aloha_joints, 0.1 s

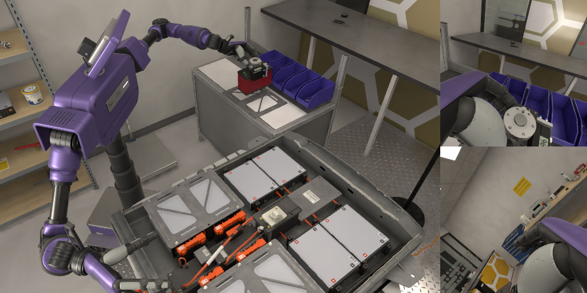R joints -4 39 56 115 -109 51 -115, 643 -834 456, 85 53 -5, 53 -84 7, 168, tips 26 -19 216, 37 182 218, 7 183 219, -22 184 213, -49 181 180. L joints 27 89 -24 118 37 -68 134, 770 766 299, 71 -15 -69, -20 -98 1, 57, tips 20 -42 217, 41 -127 219, 11 -124 219, -17 -73 99, -38 -73 90. Torso joints 489. Camera 979 -1303 1451, -17 71 -68, 98 19 -4
[0.478, 1.557, -0.413, 2.063, 0.647, -1.194, 2.331, 0.34, 0.020, -0.042, 0.217, 0.041, -0.127, 0.219, 0.011, -0.124, 0.219, -0.017, -0.073, 0.099, -0.038, -0.073, 0.090, -0.065, 0.675, 0.969, 2.007, -1.900, 0.891, -2.009, 1.00, 0.026, -0.019, 0.216, 0.037, 0.182, 0.218, 0.007, 0.183, 0.219, -0.022, 0.184, 0.213, -0.049, 0.181, 0.180, 0.489]

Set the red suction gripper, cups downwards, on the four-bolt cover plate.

[0.475, 1.576, -0.411, 2.077, 0.650, -1.184, 2.347, 0.25, 0.029, -0.069, 0.211, 0.041, -0.116, 0.218, 0.011, -0.110, 0.215, -0.018, -0.074, 0.098, -0.038, -0.073, 0.089, -0.066, 0.673, 0.972, 2.005, -1.895, 0.891, -2.015, 1.00, 0.026, -0.018, 0.216, 0.037, 0.182, 0.218, 0.007, 0.183, 0.219, -0.022, 0.184, 0.213, -0.049, 0.181, 0.180, 0.490]
